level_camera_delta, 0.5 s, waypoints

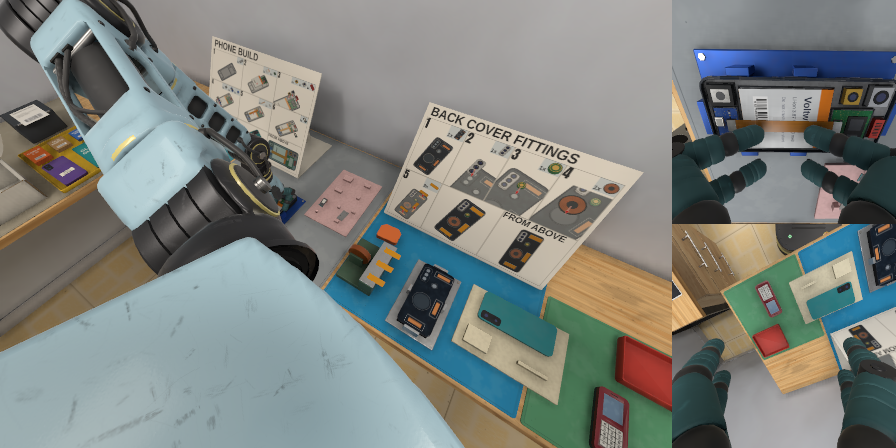R 505 293 50, 0 100 0, -53 0 85, 112, tips 19 -66 131, 19 66 131, -19 66 131, -19 -66 131. L -167 602 452, 8 100 -5, 55 0 83, 30, tips 18 23 108, 19 -23 107, -19 -23 109, -19 23 109. Base. Head 58 55. Camera 624, 0 82 57, 100 0 0

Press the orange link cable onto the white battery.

R499500503500500500500 L501497500498500498503t500501504i500498505m500500500r500500500 B500500500
